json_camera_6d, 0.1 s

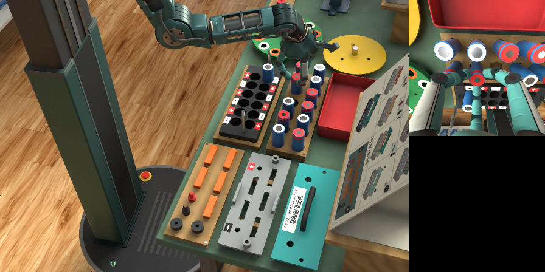R 259 -167 1532, 7 67 74, -74 53 -41, 26, tips 0 -21 152, 19 11 152, -19 11 153. Base. Camera 1114, -8 -67 -74
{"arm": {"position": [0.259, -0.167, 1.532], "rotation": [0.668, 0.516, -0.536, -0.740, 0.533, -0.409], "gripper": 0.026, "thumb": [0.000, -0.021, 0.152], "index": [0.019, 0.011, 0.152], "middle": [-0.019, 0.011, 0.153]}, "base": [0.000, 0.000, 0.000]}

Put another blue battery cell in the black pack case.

{"arm": {"position": [0.260, -0.171, 1.528], "rotation": [0.668, 0.515, -0.537, -0.740, 0.534, -0.409], "gripper": 0.011, "thumb": [0.000, -0.006, 0.146], "index": [0.002, 0.001, 0.143], "middle": [-0.001, 0.000, 0.143]}, "base": [0.000, 0.000, 0.000]}
